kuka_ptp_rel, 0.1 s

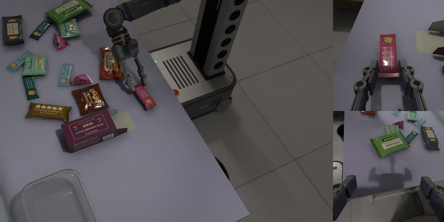R joints 6 42 77 94 -79 84, 498 -312 159, 27 74 -61, 96 -24 13, 106. L joints 20 -4 55 -56 -85 -70, 493 356 40, -5 78 -62, 99 11 6, 36. Torso joints 791. Camera 854 1053 1049, -33 -46 -83, -88 46 10

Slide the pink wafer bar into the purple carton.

R: PTP_REL {A1 0.06, A2 -0.05, A3 -0.06, A4 -0.06, A5 -0.04, A6 -0.01}
L: PTP_REL {A1 -2.78, A2 -0.34, A3 3.79, A4 -1.61, A5 2.63, A6 1.57}
L: GRIP(33.8)
